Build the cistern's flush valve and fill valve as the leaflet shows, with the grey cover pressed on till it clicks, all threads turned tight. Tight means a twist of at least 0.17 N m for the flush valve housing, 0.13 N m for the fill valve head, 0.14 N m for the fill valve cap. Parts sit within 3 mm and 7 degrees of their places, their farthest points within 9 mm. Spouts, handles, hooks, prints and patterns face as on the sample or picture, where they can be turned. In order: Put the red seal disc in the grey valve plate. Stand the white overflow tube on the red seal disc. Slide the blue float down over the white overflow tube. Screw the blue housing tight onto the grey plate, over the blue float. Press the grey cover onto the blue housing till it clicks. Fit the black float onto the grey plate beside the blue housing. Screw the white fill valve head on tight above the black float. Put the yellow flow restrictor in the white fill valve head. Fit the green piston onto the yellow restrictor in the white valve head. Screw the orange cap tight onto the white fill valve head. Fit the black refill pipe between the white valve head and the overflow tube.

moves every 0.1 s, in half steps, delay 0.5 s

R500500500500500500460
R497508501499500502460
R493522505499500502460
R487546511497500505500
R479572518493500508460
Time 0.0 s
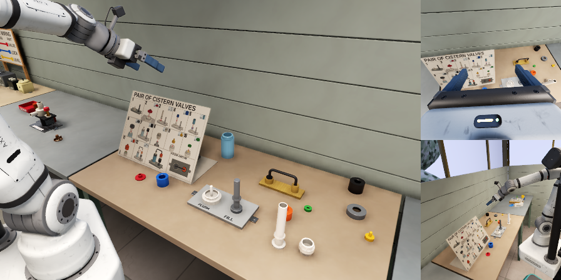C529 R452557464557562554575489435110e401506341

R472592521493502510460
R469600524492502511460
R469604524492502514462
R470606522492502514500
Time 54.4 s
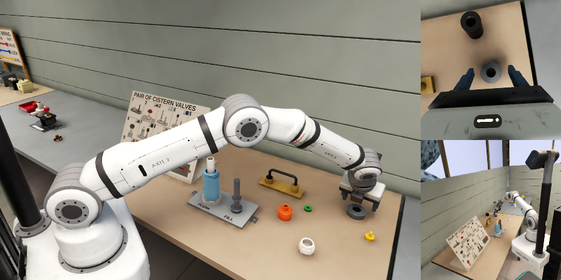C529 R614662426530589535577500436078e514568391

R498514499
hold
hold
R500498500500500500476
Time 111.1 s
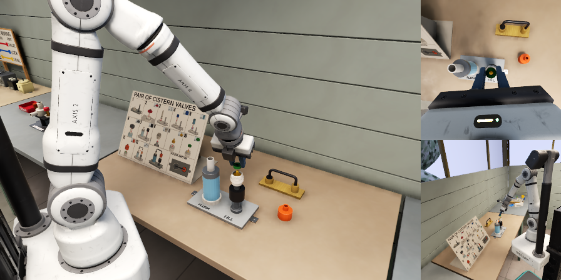C529 R516624431518590540591500458024e444506384

R500516500
R500512500
hold
hold
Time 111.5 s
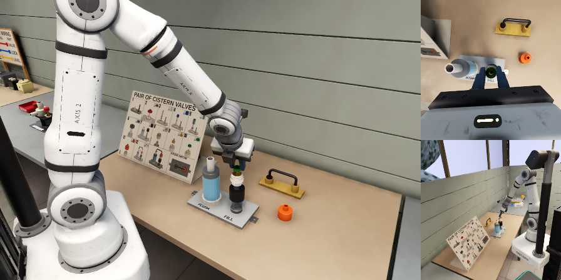C529 R516628431518590540591500458024e447506385

R500502500
hold
R500502500500500500512
hold
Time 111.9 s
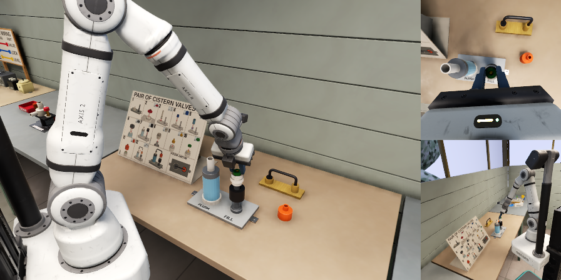C529 R516631431518590540591500458024e449507386

hold
hold
hold
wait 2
R500486500
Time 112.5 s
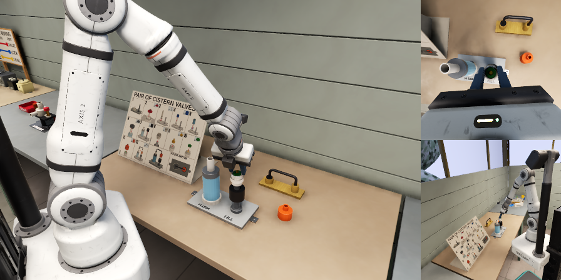C529 R516631431518590540591500458036e449507386

R500472500498496499530
R503462499493482495500
R512460498488464488500
R533474494480444481500
R554490490474428478500
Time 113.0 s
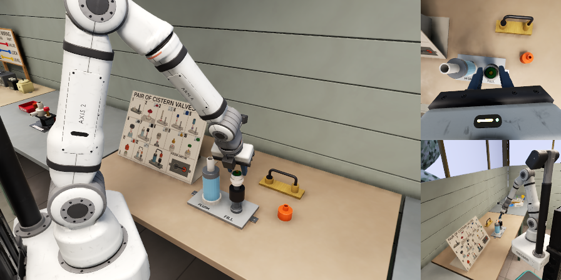C529 R516631431518590540591500458036e448507386

R572506489473420478500
R581516488473416478500
R582520487474414480500
R582522487475414483500
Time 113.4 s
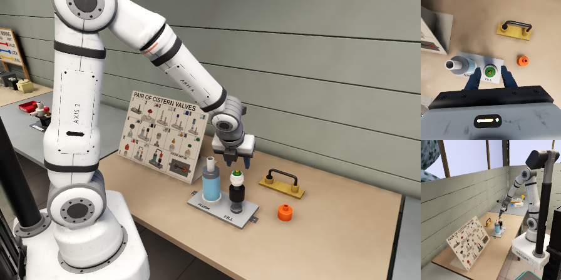C529 R518623431516591538597493476055e445506384

R577528487476414485500
R568536487477414488500
R556546491478412491500
R542554492480410491500
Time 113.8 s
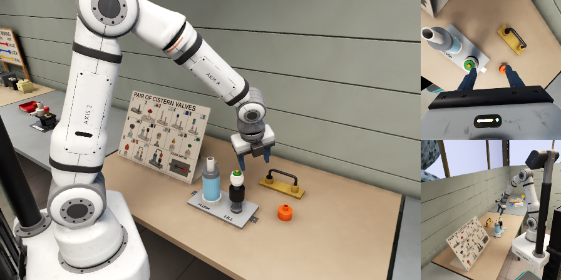C529 R533625429512595528591478536066e459511388

R531564494481410494500
R520572493482410497500
R513574495483414499500
R506570496487424501500
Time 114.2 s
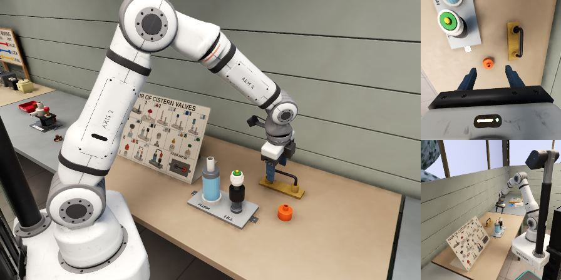C529 R548631426506598517548482586066e474520393

R499554497490444502500
R498536499493464501500
R500516500497482501500
hold
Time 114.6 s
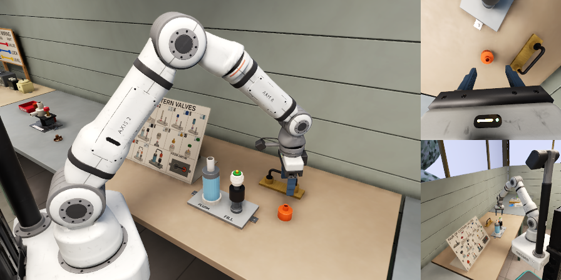C529 R554646425502600506485494599066e486529398

hold
hold
R498514499
R498530499
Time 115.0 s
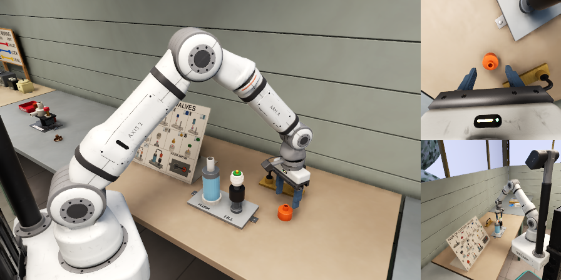C529 R554656424499600500450500587066e490534400

R498548499
R498554499
R498550499
R500538500
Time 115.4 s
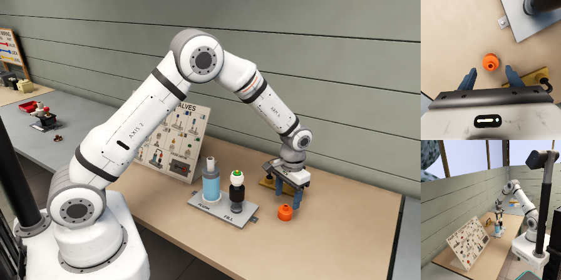C529 R555656424499600500449500586066e490535400

R500522500
hold
hold
R500498500500500500475
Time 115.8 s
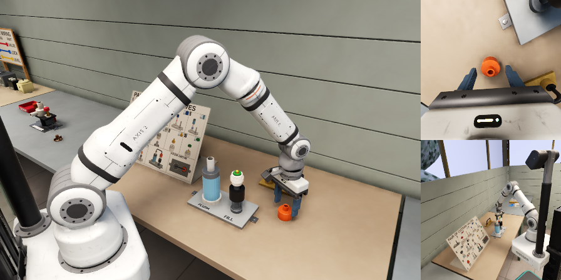C529 R554666424499600500450499586066e495540402

hold
hold
hold
hold
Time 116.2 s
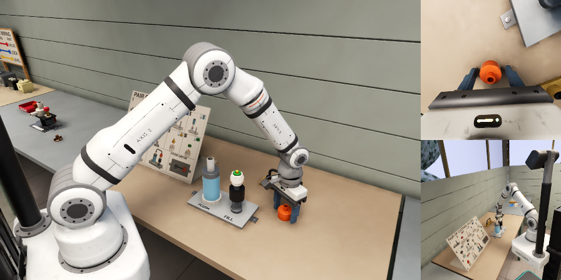C529 R554670424499600500450499586066e496542402

hold
hold
hold
R500488500500496500500
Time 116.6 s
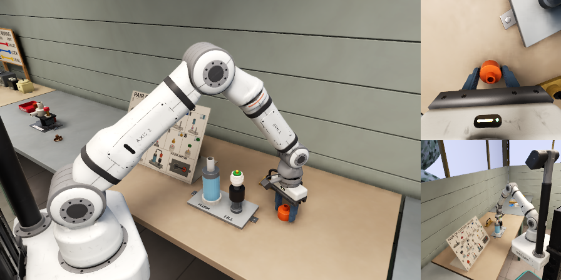C529 R554670424499600500450499586046e496541402

R500474500501488498500
R494454500501464498500
R487438501500438500500
R479422504499420502500
R472414505500408500500
R467412506500404500500
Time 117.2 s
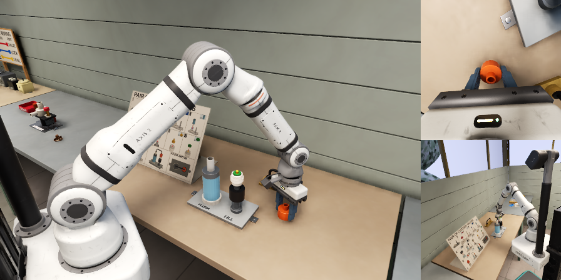C529 R554667424499600500446500584045e495540402

R464412504500402500500
R464414504500402500500
R463414506500402500500
R460416507500402500500
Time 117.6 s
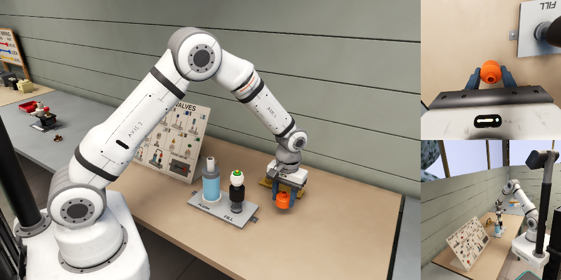C529 R549650425499600500407499536045e486530400

R458420506499402502500
R451432508499400502500
R444446509500398500500
R433468511500398500500
